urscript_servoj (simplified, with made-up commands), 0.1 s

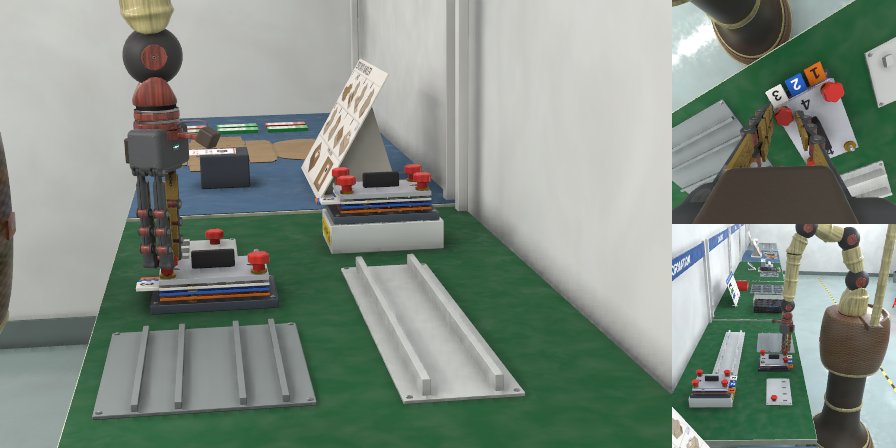R joints -2 20 46 109 -3 4 -149, 413 16 889, 1 0 -100, 44 90 0, 37. Torso joints 383. Base. Camera 469 -1563 1277, 12 97 -22, 99 -12 -2
servoj([-0.0413, 0.3486, 0.8105, 1.8958, -0.0459, 0.0714, -2.5981])
rq_move(184)
set_torso([0.383])
set_base([0.000, 0.000, 0.0000])

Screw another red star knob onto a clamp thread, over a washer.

servoj([-0.0402, 0.3692, 0.7779, 1.9152, -0.0306, 0.0661, -2.8118])
rq_move(218)
set_base([0.000, 0.000, 0.0001])
